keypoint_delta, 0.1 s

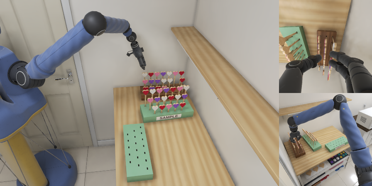R 30 812 1414, 34 94 3, -9 0 100, 22, tips 0 -23 176, 15 22 178, -15 22 178. Base. Camera 1119, 0 61 79, 100 0 0

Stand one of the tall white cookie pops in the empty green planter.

R507523524500500495499500504i500500500m500500500 B500500500
